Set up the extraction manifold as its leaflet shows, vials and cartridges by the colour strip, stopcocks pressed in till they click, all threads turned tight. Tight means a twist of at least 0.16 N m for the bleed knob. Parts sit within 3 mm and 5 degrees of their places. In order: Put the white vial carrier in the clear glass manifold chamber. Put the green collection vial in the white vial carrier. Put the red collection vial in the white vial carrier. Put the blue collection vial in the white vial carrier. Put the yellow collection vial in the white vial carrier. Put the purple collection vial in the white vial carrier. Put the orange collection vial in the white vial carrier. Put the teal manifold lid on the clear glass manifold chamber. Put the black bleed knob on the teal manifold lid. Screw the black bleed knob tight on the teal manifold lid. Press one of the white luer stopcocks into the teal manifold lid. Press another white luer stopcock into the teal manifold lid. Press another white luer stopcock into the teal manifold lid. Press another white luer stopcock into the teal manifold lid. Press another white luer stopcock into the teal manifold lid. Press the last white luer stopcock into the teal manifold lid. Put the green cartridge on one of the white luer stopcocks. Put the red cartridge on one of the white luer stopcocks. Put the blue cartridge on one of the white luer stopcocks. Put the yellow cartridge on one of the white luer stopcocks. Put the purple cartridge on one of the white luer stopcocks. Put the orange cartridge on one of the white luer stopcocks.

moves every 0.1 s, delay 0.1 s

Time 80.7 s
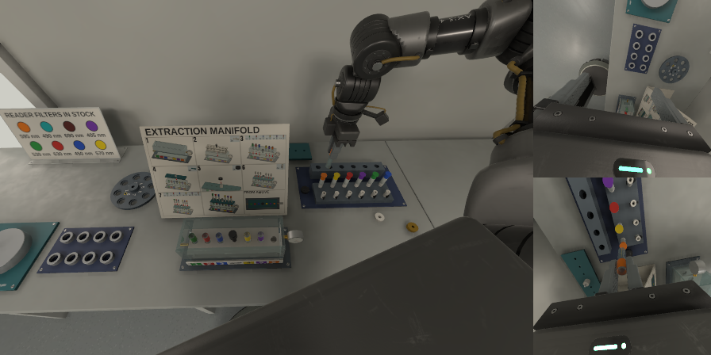C552 R547611356500600501502500400015e603523337 L368565280500600500504500600110e362494218 E479552

R453495461
R453495461
R453495460e450485510
R455494459
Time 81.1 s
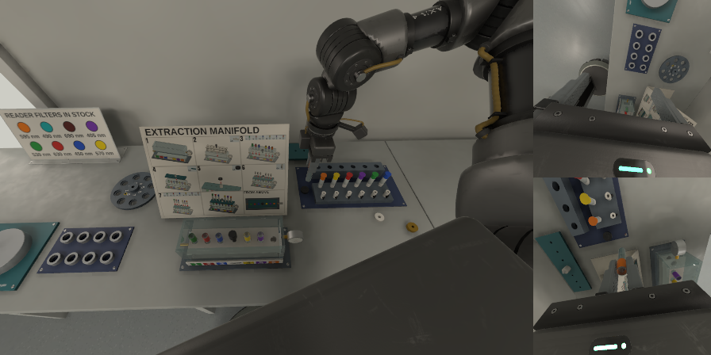C552 R529609341500600500502500400015e588519342 L368565280500600500504500600110e362494218 E479552

R457494456
R463494452
R469495450
R479497458
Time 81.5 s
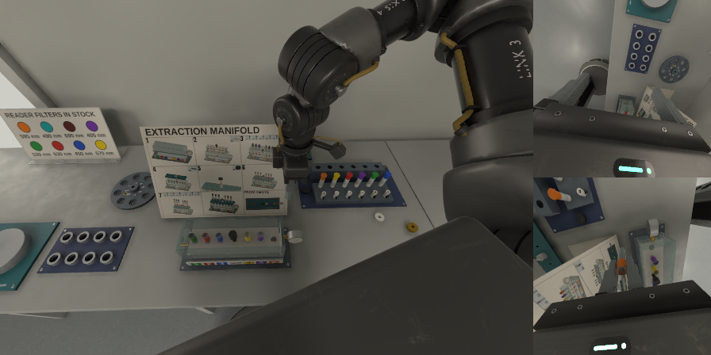C552 R513607323500600501502501400015e567513344 L368565280500600500504500600110e362494218 E479552

R486500467e466491494
R490501473e472490493
R490502473e463461474
R492506476e451436450
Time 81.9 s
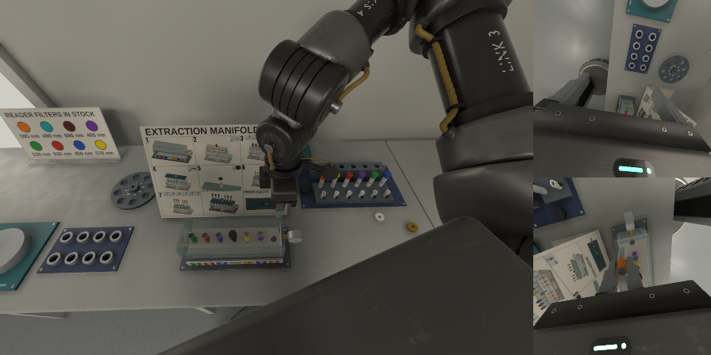C552 R507607310500600500502500400015e552508342 L368565280500600500504500600110e362494218 E479552

R494512482e438431431
R496511490e450454443
Re475481471
hold
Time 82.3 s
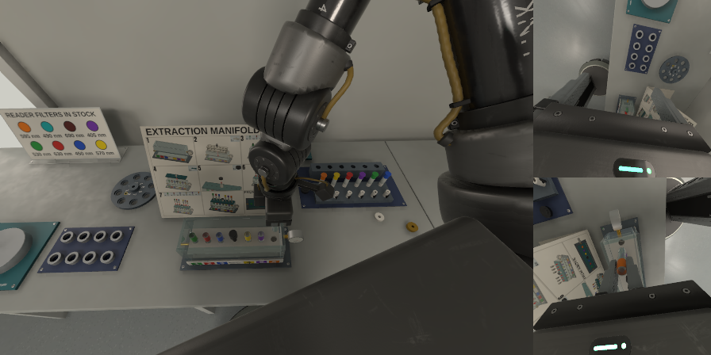C552 R505610304500600500502500400015e531487322 L368565280500600500503500600110e363494219 E479552

hold
hold
hold
hold
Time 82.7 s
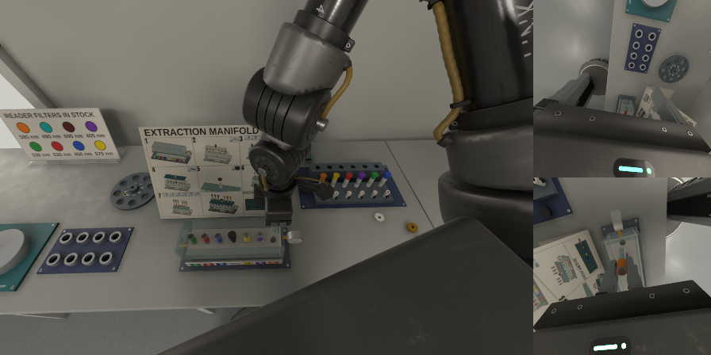C552 R505611304499600500502500400015e529485319 L368565279500600500504500600110e361494218 E479552

R498499498e497498495
R499500498e494496492
R500500499
hold
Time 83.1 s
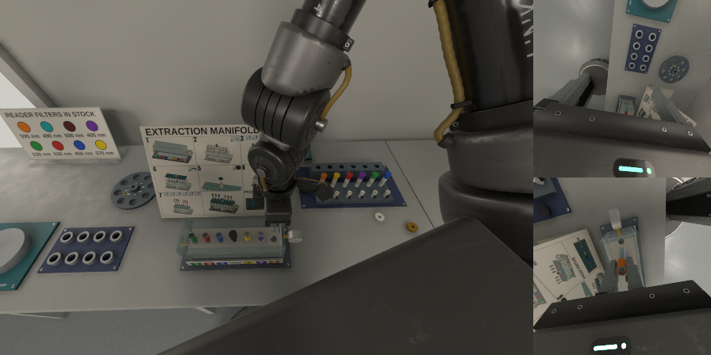C552 R504610303500600500502500400015e528484318 L368565280500600500504500600110e362494218 E479552

hold
hold
R500509500500500499500e497512511
R500519500e493525522
R500531501500500499500e489541533
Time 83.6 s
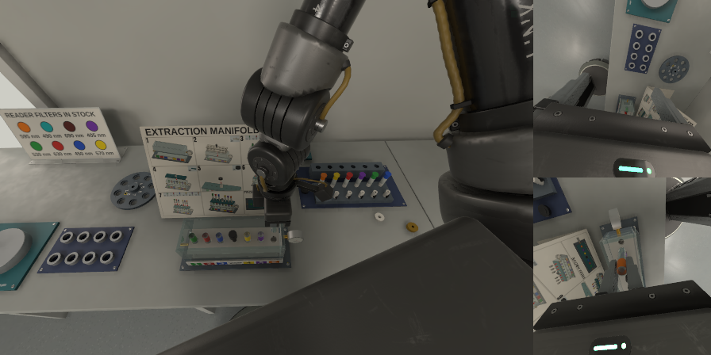C552 R504611303500600500502500400015e528485319 L368565280500600500504500600110e362494219 E479552

R499537502e488550537
R500534501e492550533
R500525500e497540525
R500520499e499534519
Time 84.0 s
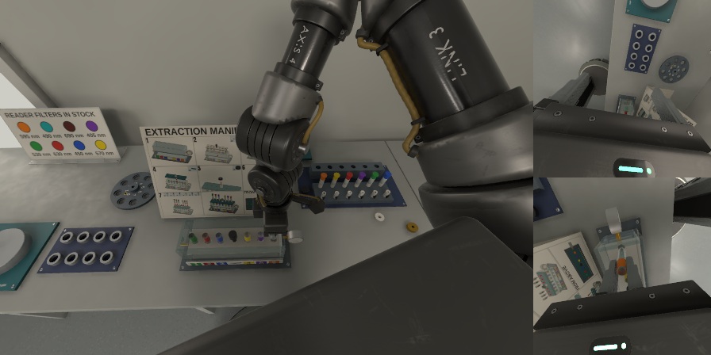C552 R504624303501600499502499400015e524503332 L368565279500600500504500600110e362494218 E479552

R500521499e497532515
R501523499e497534514
R501523500e499535514
R500520500e499529511
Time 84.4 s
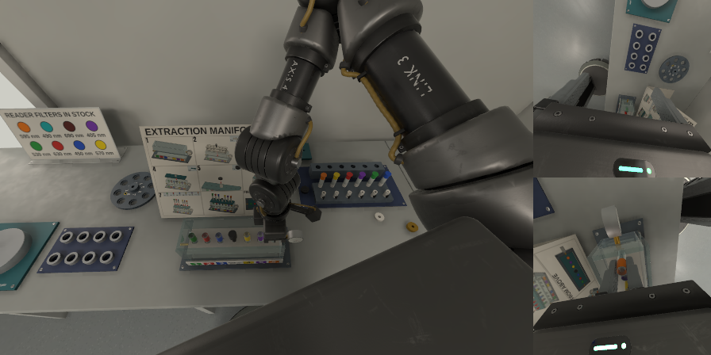C552 R504633304501600500502500400015e523516339 L368565280500600500504500600110e362494218 E479552

R500515500e498521506
Re498509502
hold
R500501500
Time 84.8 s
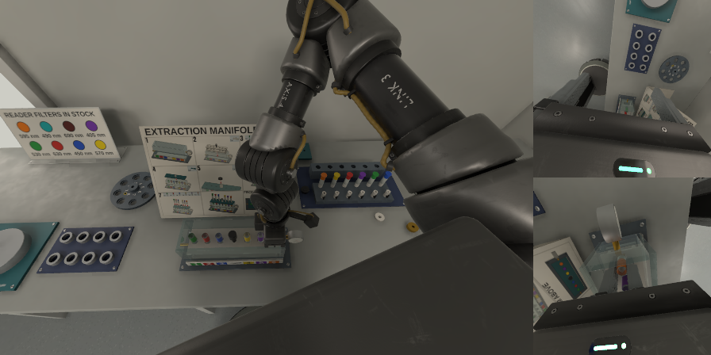C552 R504639303501600500502500400016e523525342 L368565280500600500504500600110e362494218 E479552

hold
hold
R500501500500500500515
hold
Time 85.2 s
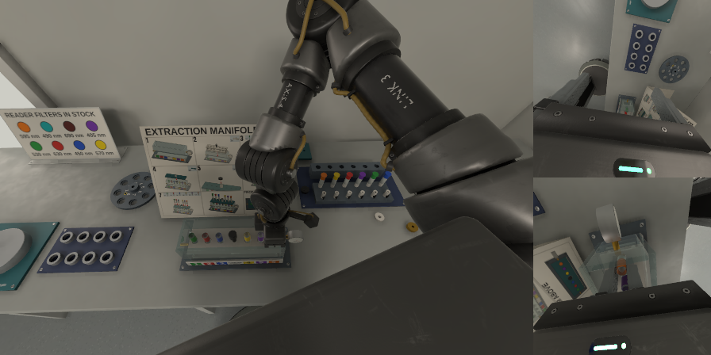C552 R504639303501600500502500400015e523525342 L368565280500600500504500600110e362494218 E479552

hold
hold
R500495500
R500487500
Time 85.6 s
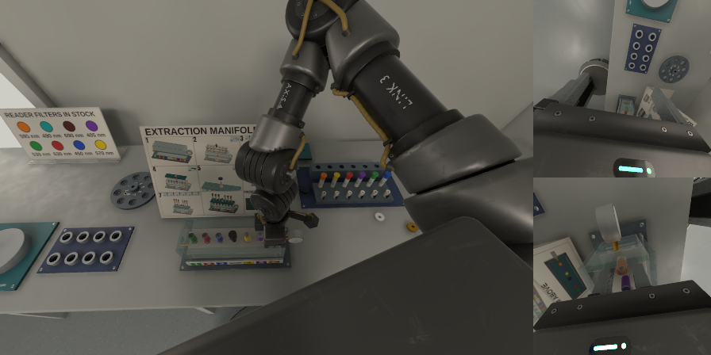C552 R504639303501600500502500400030e523525342 L368565280500600500504500600110e362494218 E479552

R500476500
R501465500
R506461507500500500515
R516463519
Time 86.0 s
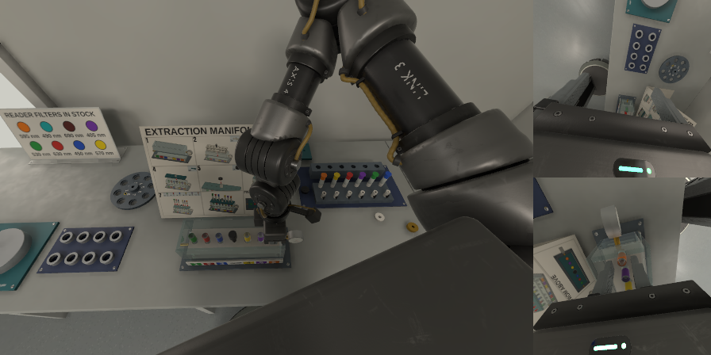C552 R504631303501600500502500400030e526516340 L368565280500600500504500600110e362494218 E479552

R526472532e560473503
R533485542e572493511
R537496547e579517517
R538500549e582529516
